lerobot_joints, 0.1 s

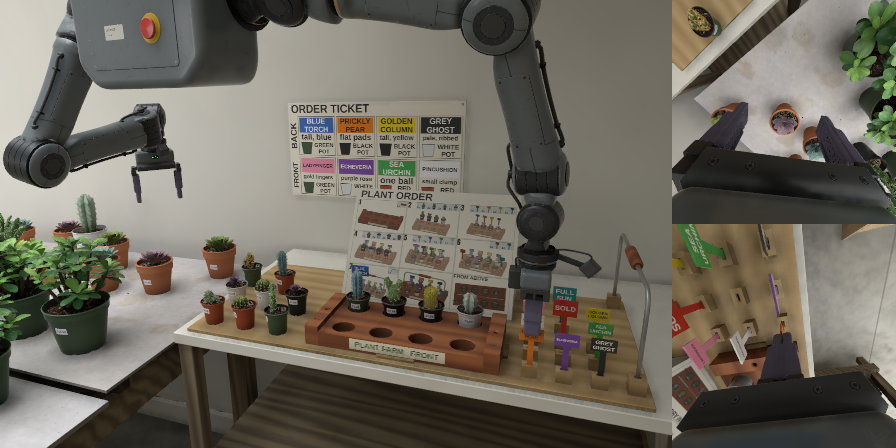R joints 41 81 -105 78 -26 4 -9, 214 -630 110, 0 0 -100, -98 -17 0, 1. L joints -35 6 9 138 36 -107 16, 213 347 272, 0 0 -100, -82 58 0, 94. Torso joints 711. Base. Camera -712 -786 567, 82 51 -27, 52 -85 -3
{"right_j1.pos": 41.2, "right_j2.pos": 81.2, "right_j3.pos": -105.1, "right_j4.pos": 78.1, "right_j5.pos": -26.4, "right_j6.pos": 4.1, "right_j7.pos": -9.4, "right_grip.pos": 1, "left_j1.pos": -34.9, "left_j2.pos": 6.1, "left_j3.pos": 8.9, "left_j4.pos": 138.0, "left_j5.pos": 36.4, "left_j6.pos": -107.2, "left_j7.pos": 15.7, "left_grip.pos": 100, "t1.pos": 711.3, "forward.pos": 0.0, "left.pos": 0.0, "turn_left.pos": 0.0}

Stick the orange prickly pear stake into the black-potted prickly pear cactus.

{"right_j1.pos": 42.6, "right_j2.pos": 84.2, "right_j3.pos": -104.0, "right_j4.pos": 81.5, "right_j5.pos": -28.9, "right_j6.pos": 3.2, "right_j7.pos": -10.1, "right_grip.pos": 0, "left_j1.pos": -34.9, "left_j2.pos": 6.1, "left_j3.pos": 8.9, "left_j4.pos": 138.0, "left_j5.pos": 36.4, "left_j6.pos": -107.2, "left_j7.pos": 15.7, "left_grip.pos": 100, "t1.pos": 711.4, "forward.pos": 0.0, "left.pos": 0.0, "turn_left.pos": 0.0}
